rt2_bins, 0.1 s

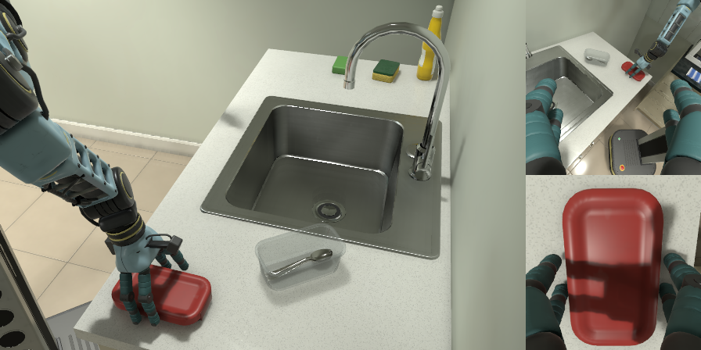R 210 -423 936, 19 -18 -96, -71 -71 -1, 105, tips 19 -61 132, 19 60 132, -19 60 132, -19 -59 132. L 497 53 1346, -18 -87 -46, -97 8 24, 112, tips 19 66 131, 19 -66 131, -19 -66 131, -19 66 131. Camera 118 -992 1626, 37 69 -62, 88 -47 -1

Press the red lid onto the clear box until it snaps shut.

0 128 128 128 128 128 128 13 128 124 127 128 134 126 128 135 126 128 121 126 128 128 128 128 128 128 0 128 128 128 128 128 128 128 128 128 128 128 128
